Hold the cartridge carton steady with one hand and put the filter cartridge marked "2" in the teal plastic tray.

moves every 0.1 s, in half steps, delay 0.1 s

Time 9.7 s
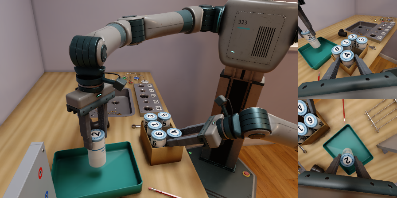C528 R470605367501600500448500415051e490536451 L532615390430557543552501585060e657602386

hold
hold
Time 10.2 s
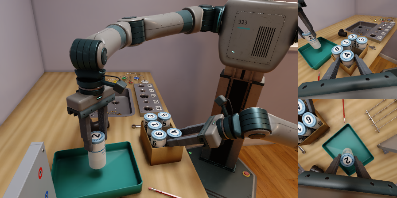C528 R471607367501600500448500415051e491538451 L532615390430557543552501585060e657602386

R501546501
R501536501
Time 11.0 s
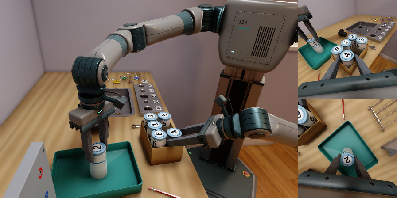C528 R471616367500600500448500415051e492542450 L532615390430557543552501585060e657602386

hold
hold
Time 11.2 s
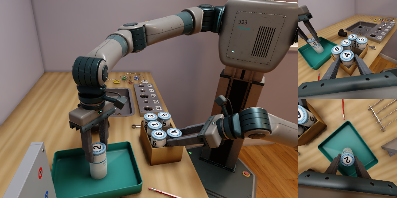C528 R471617367500600500448500414075e492543450 L532615390430557543552501585060e657602386

R501496501
R501492501 L504500502
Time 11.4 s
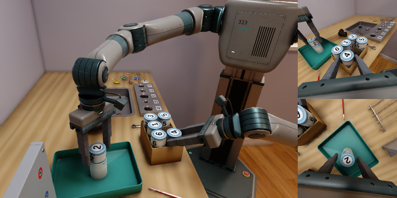C528 R471617367500600500448500414078e492543450 L532615390430557543552501585060e657602386

R501470501 L510480499
R501446501497500503500 L516456493
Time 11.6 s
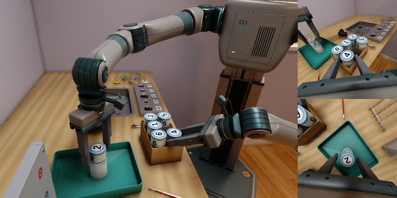C528 R471617367501600500448500415078e492542450 L532615390430557543552500585060e657602386

R501420499488500508500 L529428484
R503408500477500516500 L542410477
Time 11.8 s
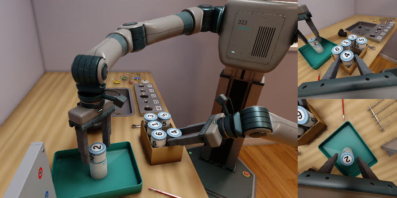C528 R470612367500600499448499415078e490540452 L533612389430557543552500585060e658600383

R505404506470500523500 L553410472e522468465
R510406513465500524500 L558418468
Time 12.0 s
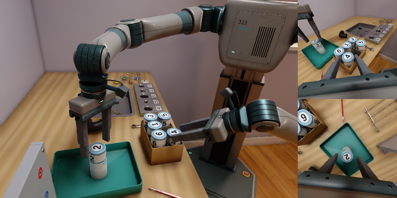C528 R470605367495600493448491415078e485537459 L536605387430557542552500585060e660597380

R515416519467500523500 L555428471
R518428519470500520500 L548442472
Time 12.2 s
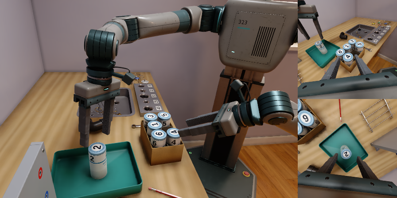C528 R471597368487598483449479416078e480535467 L541598385430557542552500585060e663595378

R517452515480500514500 L532460481
hold
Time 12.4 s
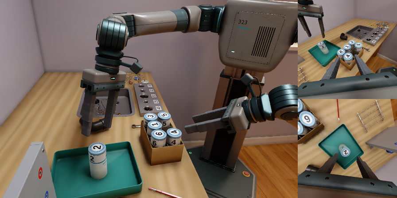C528 R472592369482595475451469419078e478535472 L544594383430557542552500585060e664593376

hold
hold
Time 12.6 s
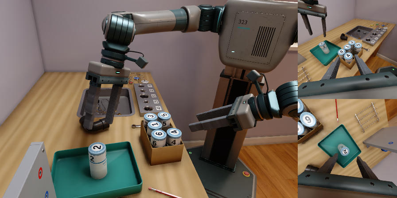C528 R473590370480594472452466419078e477535473 L546592382430557543552500585060e665593376

R501496501
hold
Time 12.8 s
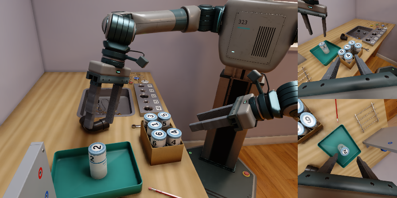C528 R473590370480594472451466419078e477534473 L545592382430557543552500585060e665593376

hold
hold
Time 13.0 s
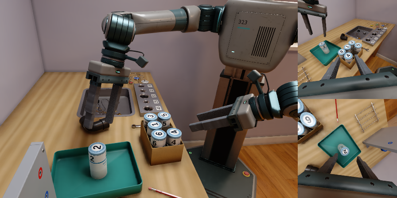C528 R473590370480594472451466419078e477534473 L545592382430557543552500585060e665593376

R503496503
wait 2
R503496500
hold
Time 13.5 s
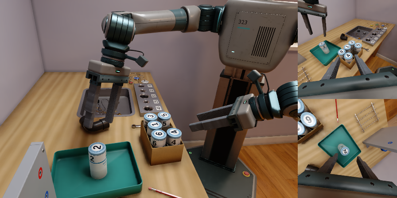C528 R472590370480594472451466419078e477534474 L545592382430557543552500585060e665593376

hold
hold
hold
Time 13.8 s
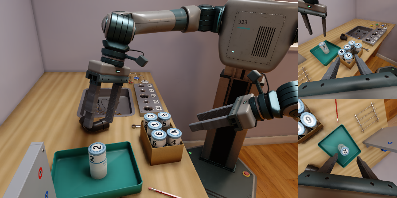C528 R473590370480594472451466419078e477534473 L546592382430557543552500585060e665593376

hold
hold
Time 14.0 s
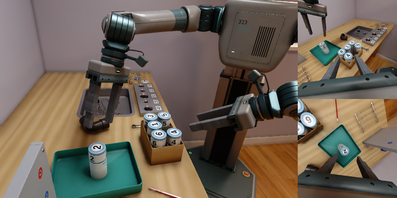C528 R473590370480594472451466419078e477534473 L546592382430557543552500585060e665593376

hold
hold
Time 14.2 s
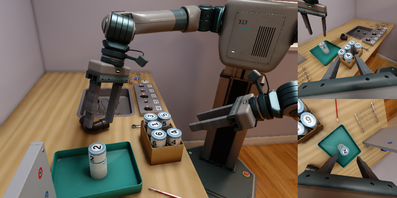C528 R473590370480594472451466419078e477534473 L546592382430557543552500585060e665593376

hold
hold
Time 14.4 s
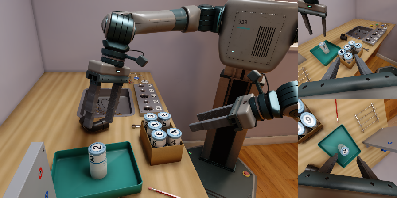C528 R473590370480594472451466419078e477534473 L546592382430557543552500585060e665593376

done
